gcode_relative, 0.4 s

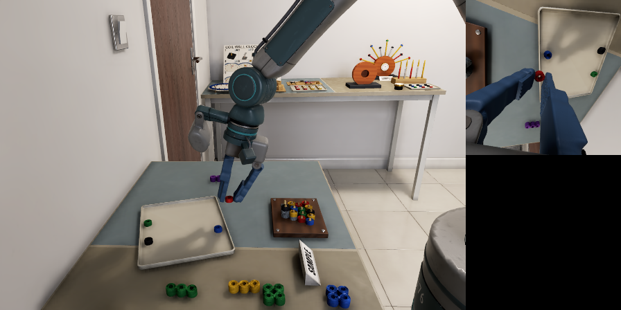R 575 -88 73, 25 3 -97, 96 11 25, 16. Base. Camera 426 544 432, 19 -91 -38, -98 -19 -3

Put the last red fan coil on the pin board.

G91 G1 X-82.1 Y-36.4 Z-1.5 A0.2 B0.0 C0.5 S12.5
